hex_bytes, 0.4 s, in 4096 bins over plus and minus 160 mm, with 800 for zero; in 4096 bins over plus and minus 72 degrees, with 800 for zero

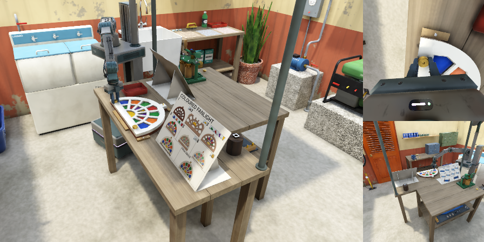R -402 820 1545, 0 100 0, 70 0 72, 25. Base. Camera 870, 1 53 85, 100 -3 0

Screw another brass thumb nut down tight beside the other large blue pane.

8057FD7FD80080342FA217FF800802
